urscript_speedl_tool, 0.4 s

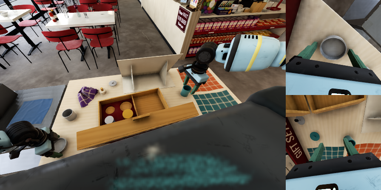R 261 437 401, -1 100 -1, -31 1 95, 63. L -453 603 134, -1 100 1, -54 -1 84, 100. Base. Head -17 52. Camera 622, 0 78 62, 100 0 0

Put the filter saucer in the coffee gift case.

speedl(in_tool([0.000, 0.000, 0.000, 0.00, 0.00, 0.00]), a=5) # right
rq_move(108) # right
speedl(in_tool([0.000, -0.001, -0.001, 0.00, 0.00, 0.00]), a=5) # left
rq_move(93) # left
set_base([0.000, 0.000, 0.000])
set_head([0.00, 0.00])
